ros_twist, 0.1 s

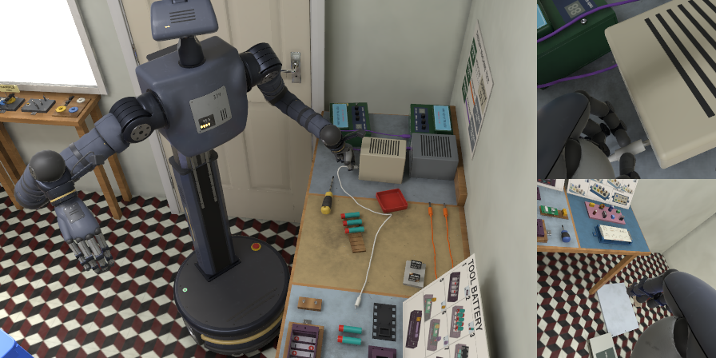R 378 -474 426, 0 0 -100, 100 0 0, 96, tips 15 -12 123, 21 106 124, 4 106 125, -13 107 122, -28 104 102. L 252 472 30, 41 4 -91, 64 -72 25, 0, tips 18 -36 106, 20 -57 108, 6 -46 62, -10 -43 56, -22 -42 50. Base. Camera 1248 -532 1311, -62 39 -68, 59 81 -7

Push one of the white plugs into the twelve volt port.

right_twist: {linear: {x: 0.000, y: 0.000, z: 0.000}, angular: {x: 0.00, y: 0.00, z: 0.00}}
right_gripper: {position: 0.096}
right_thumb: {thumb_x: 0.000, thumb_y: 0.000, thumb_z: 0.000}
right_index: {index_x: 0.000, index_y: 0.000, index_z: 0.000}
right_middle: {middle_x: 0.000, middle_y: 0.000, middle_z: 0.000}
right_ring: {ring_x: 0.000, ring_y: 0.000, ring_z: 0.000}
right_little: {little_x: 0.000, little_y: 0.000, little_z: 0.000}
left_twist: {linear: {x: 0.000, y: 0.000, z: 0.000}, angular: {x: 0.00, y: 0.00, z: 0.00}}
left_gripper: {position: 0.000}
left_thumb: {thumb_x: 0.000, thumb_y: -0.020, thumb_z: -0.012}
left_index: {index_x: 0.003, index_y: 0.026, index_z: -0.018}
left_middle: {middle_x: 0.000, middle_y: 0.000, middle_z: 0.000}
left_ring: {ring_x: 0.000, ring_y: 0.000, ring_z: 0.000}
left_little: {little_x: 0.000, little_y: 0.000, little_z: 0.000}
cmd_vel: {linear: {x: 0.000, y: 0.000}, angular: {z: 0.00}}
